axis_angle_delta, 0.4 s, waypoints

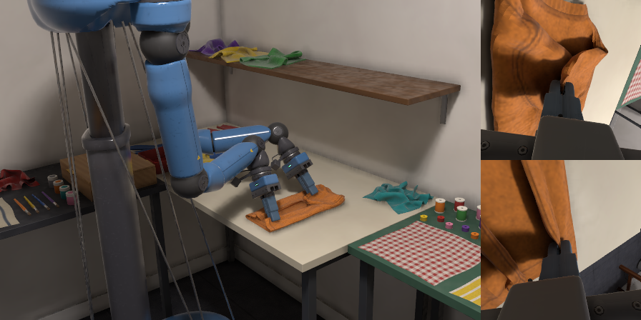R 345 -33 29, 20 -49 -85, 44 -73 53, 3. L 491 116 38, 43 -45 -78, 41 -67 61, 4. Base. Camera 161 -1523 766, 6 94 -34, 100 -8 -5

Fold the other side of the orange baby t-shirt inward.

right position: -0.1 0.0 0.6; rotation: 0.90 0.42 0.10 4.7; gripper: 3.2
left position: -0.2 0.4 0.5; rotation: 0.85 0.52 0.00 4.2; gripper: 3.2
base: 0.0 0.0 0.0
